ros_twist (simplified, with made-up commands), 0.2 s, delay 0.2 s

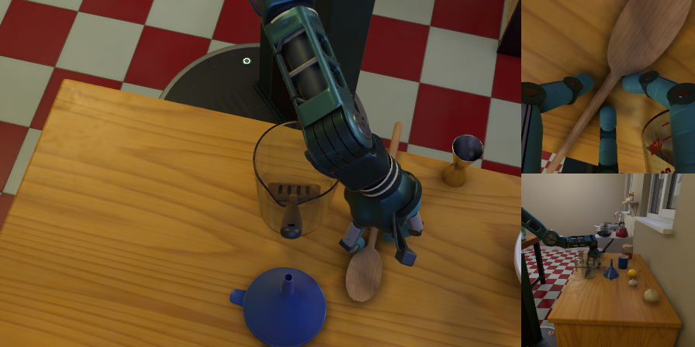R 146 528 15, 0 0 -100, 68 -73 0, 34, tips 0 -26 152, 22 13 152, -22 13 152. Camera 543 842 1132, -25 -38 -89, -85 52 2

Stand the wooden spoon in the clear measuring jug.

twist: {linear: {x: 0.000, y: 0.000, z: 0.000}, angular: {x: 0.00, y: 0.00, z: 0.00}}
gripper: {position: 0.000}
thumb: {thumb_x: 0.000, thumb_y: 0.023, thumb_z: -0.024}
index: {index_x: -0.040, index_y: -0.024, index_z: -0.034}
middle: {middle_x: 0.040, middle_y: -0.024, middle_z: -0.034}
